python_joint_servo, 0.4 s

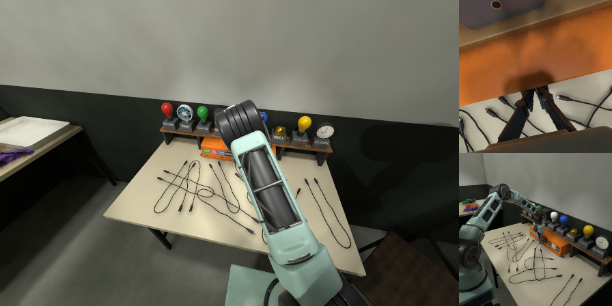R joints -38 56 -25 77 24 44 9, 630 232 863, 17 0 -99, -1 -100 0, 11. Torso joints 371. Base. Camera 1 151 1513, 72 14 -68, 19 -98 0
arm.servo_j([-0.661, 0.971, -0.435, 1.338, 0.412, 0.761, 0.159])
arm.gripper.move(0.011)
torso.move(0.371)
base.move(0.000, 0.000, 0.000)

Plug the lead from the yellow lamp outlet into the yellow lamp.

arm.servo_j([-0.663, 0.966, -0.437, 1.342, 0.411, 0.761, 0.158])
arm.gripper.move(0.026)
